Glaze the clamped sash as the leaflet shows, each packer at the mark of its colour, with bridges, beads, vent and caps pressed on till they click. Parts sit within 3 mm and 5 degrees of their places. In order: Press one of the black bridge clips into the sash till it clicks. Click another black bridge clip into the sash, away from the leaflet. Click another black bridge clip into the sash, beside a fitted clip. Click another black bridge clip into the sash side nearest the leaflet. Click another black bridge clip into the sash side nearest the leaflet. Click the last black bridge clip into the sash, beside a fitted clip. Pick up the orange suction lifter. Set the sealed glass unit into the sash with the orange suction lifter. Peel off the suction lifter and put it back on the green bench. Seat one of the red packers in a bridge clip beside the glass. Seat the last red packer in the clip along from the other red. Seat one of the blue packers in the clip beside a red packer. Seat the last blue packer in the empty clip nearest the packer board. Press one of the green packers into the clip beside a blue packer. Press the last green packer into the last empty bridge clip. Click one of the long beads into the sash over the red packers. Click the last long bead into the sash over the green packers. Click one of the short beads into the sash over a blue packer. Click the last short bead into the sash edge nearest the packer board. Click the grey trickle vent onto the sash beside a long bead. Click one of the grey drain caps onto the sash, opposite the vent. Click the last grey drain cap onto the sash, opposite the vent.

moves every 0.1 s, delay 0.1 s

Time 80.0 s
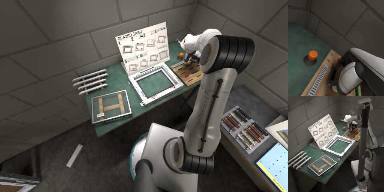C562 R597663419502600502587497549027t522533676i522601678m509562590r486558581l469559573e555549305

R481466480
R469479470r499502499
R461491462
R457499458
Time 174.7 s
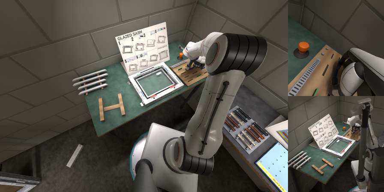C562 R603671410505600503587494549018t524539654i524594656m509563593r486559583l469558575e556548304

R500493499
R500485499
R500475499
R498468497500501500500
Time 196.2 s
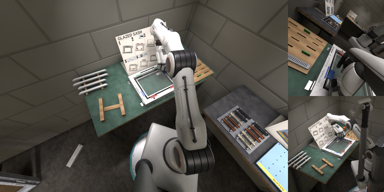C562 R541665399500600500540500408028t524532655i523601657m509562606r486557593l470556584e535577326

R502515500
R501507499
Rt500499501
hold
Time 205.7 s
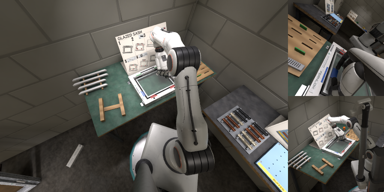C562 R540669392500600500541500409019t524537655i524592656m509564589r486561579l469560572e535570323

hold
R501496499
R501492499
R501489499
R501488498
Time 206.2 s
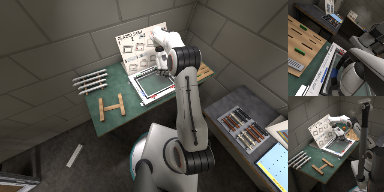C562 R540667392500600500541500409019t524537655i524592657m509564589r486561579l469560572e535569322

R501485498
R500484499
R500489499
hold
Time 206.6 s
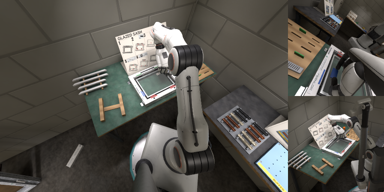C562 R540661392500600500541501409019t524537655i524592657m509564589r486561579l469560572e536567321

hold
R501499499
R499497498
R492488494
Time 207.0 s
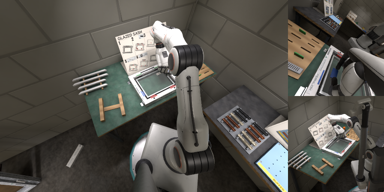C562 R540661391500600500541500409019t524537655i524592657m509564589r486561579l469560572e535567321

R481480487500499500500
R467482478
R456490472500498500500
R451496470499498500500
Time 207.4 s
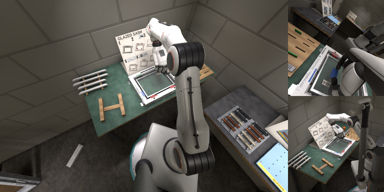C562 R529655385500600501542501409019t524538655i524592657m509564589r486561579l469560572e530559314

R449498468499498500500
R451499468499498501500
R451499469499498501500
R449499469499498501500
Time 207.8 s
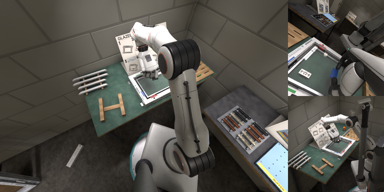C562 R507654372500600500546500411019t524538655i524592657m509564589r486561579l469560572e521554307

R449500468499498501500
R452501469500498501500
R455503472
R466507479499499501500
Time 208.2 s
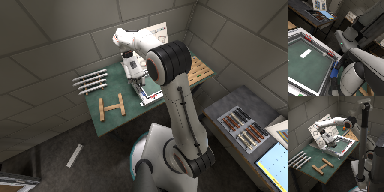C562 R485655359501600501548500412019t524538655i524592657m509564589r486561579l469560572e513553301

R481512487498499503500
R493510495495499509500
R501505500492500515500
R507503503488500522500
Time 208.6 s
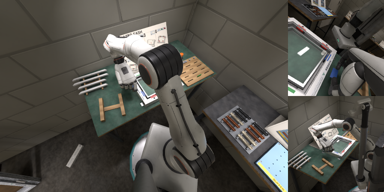C562 R477659354493600496550500413019t524538655i524592657m509564589r486561579l469560572e513554302

R508505504486500526500
R507507504485500528500t499505498i501495498
R505508503485500526500
R505506502488500521500
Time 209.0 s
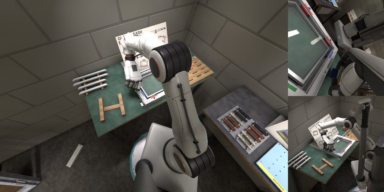C562 R477661354457587475549500413019t524538655i524592657m509564589r486561579l469560572e521559311

R504504501492500515500
R504503501496500508500
R506503502
R507501502502500498500
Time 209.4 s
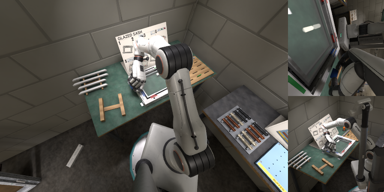C562 R478662355441574466549500413019t523538655i524592657m509564589r486561579l469560572e524563315

R507499502503500495500
R505497501506501489500
R502497501510500483500
R500496499513500479500
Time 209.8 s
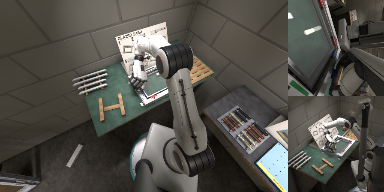C562 R481663356450582472549500413019t523538655i524592657m509564589r486561579l469560572e522560312

R500496498514500476500
R499496497515500474500
R497497497514500474500
R496494497511500481500
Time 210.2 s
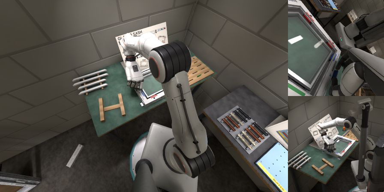C562 R482663357484598491549500413019t523538655i524592657m509564589r486561579l469560572e514555304

R497492497507500489500
R499488497
R500486498500500499500
R501490499
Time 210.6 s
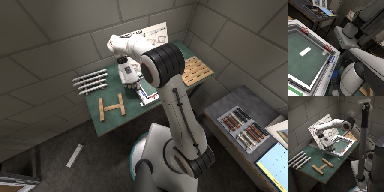C562 R482659357499600500549501413019t523538655i524592657m509564589r486561579l469560572e512554301

hold
hold
hold
R512490504500496500500
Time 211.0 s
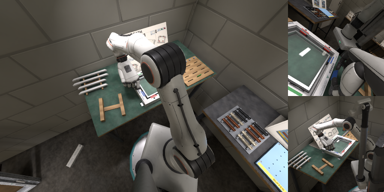C562 R482657357500600500549500413019t523538655i524592657m509564589r486561579l469560572e512554301

R525482510500491500500
R540485516500486500500
R550494521500482499500
R555498523500480499500t502505499
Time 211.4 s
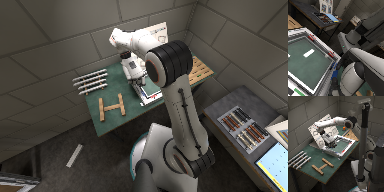C562 R494652362499600500563500422019t523538655i524592657m509564589r486561579l469560572e518550300

R557499524501479499500
R556500524501479499500
R555499524501480498500
R556499523501480498500
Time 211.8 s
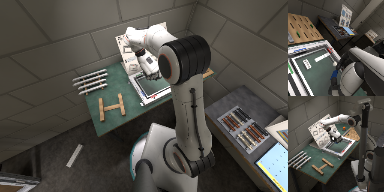C562 R519652373498600499584501446019t525538655i524592657m509564589r486561579l469560572e526546298

R556499523501479498500
R557499524502479498500
R557498524502479499500
R557498524501479499500
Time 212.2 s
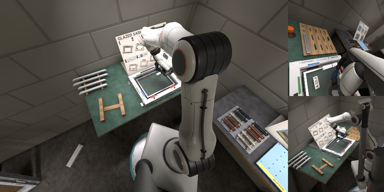C562 R543653384499600499597501474019t525538655i524592657m509564589r486561579l469560572e534542296

R557499524501479498500
R557499524502479498500
R557498523502480499500
R557498523502480499500
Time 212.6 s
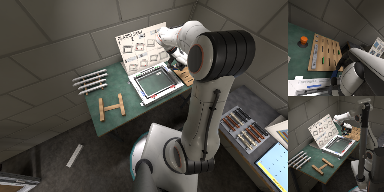C562 R568653395499600498600501506019t525538655i524592657m509564589r486561579l469560572e543541295

R556499524503479499500
R555499523503479499500
R551502521502481499500t499505498
R543510518502485499500
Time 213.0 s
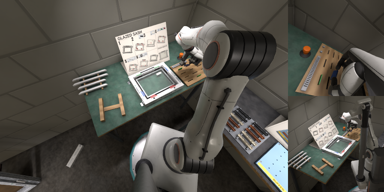C562 R591653405499600498593502537019t525538655i524592657m509564589r486561579l469560572e553542297

R533519513503489499500
R517524507503494499500
R505525501
R500515499
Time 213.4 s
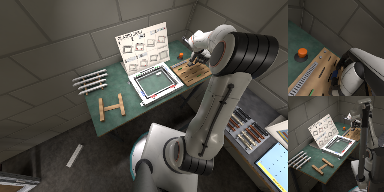C562 R603662410499600499587502550019t524538655i524592657m509564589r486561579l469560572e557546301

R500504499
hold
hold
hold
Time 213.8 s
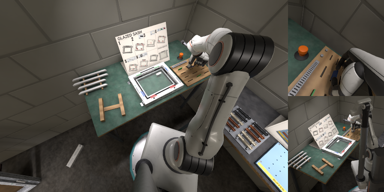C562 R603665410499600500587501549019t524538655i524592657m509564589r486561579l469560572e557547302

hold
R503505497
R506510496500501500500
R506510496
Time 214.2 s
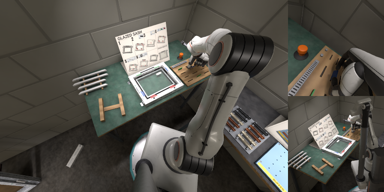C562 R604667409499600500587501549019t524538655i524592657m509564589r486561579l469560572e558547302

R504507497500501500500
R501505498
R500505499
R499504501
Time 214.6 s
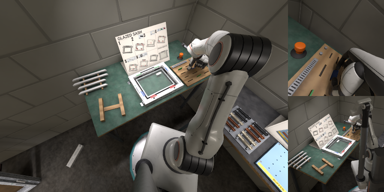C562 R605670409499600500588501548019t523537655i524592657m509564589r486561579l469560572e558548303

R499504502
R498503503
R498502503
hold
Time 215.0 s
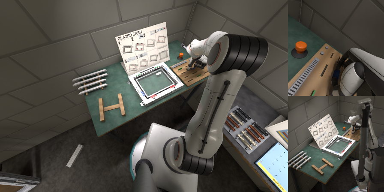C562 R604671410499600500588501548019t523537655i524592657m509564589r486561579l469560572e558549305

Rt501504499i500496498
Rt500501500i500499500
Rt500499500i500501500
Rt500498500i500502500
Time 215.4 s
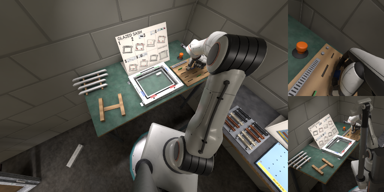C562 R604671410499600500588501548019t523537655i524592657m509564589r486561579l469560572e558549305

Rt500497500i500503500
R500499499t499494500i499507500m500498506r500498505l501498505
Rt499494503i498508502m500497510
Rt500497502m500497511r500497509l501497508
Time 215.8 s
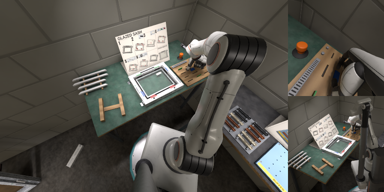C562 R604671410499600500588501548027t522532655i523599657m509562595r486559583l469558576e558549305

Rm500500509r500499506l500499505
Ri500501500m500501506r500500505l500500504
Rm500501504r500500503l501500502
Rr500500503l501500502
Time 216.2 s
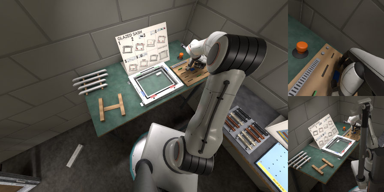C562 R604671410499600500588501548029t523531657i523602658m509562605r486558591l469556582e558549305

Rl501500502
Rr500499502l500500502
Rr500499502
Rl501499501
R500498499l501499501
R500497498
R502498492500498500500
